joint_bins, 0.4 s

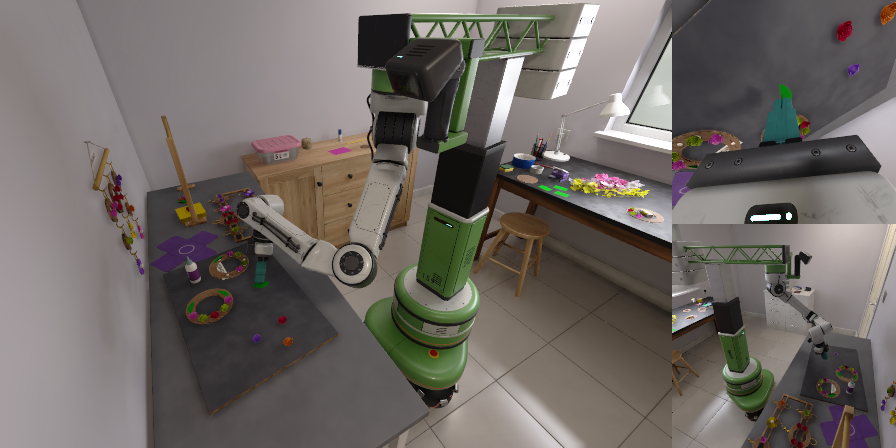R joints -35 48 92 115 -27 -108 -45, 714 -164 80, 36 17 -92, 35 89 30, 0. Torso joints 517. Base. Camera 945 530 727, -51 -66 -55, -78 62 -2

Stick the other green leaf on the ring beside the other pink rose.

208 138 94 67 134 128 130 2 128 128 128 128
